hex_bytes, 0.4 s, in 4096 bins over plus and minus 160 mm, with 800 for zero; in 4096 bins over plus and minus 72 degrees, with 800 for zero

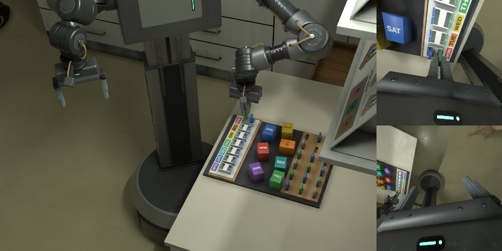R -368 1085 1187, 0 100 0, -98 0 -22, 110. L 108 1523 1548, 0 100 0, -92 0 39, 7. Base. Camera 1606, -5 71 70, 100 7 0

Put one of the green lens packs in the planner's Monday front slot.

80080080080080080000080280485C800800800FF3800800800
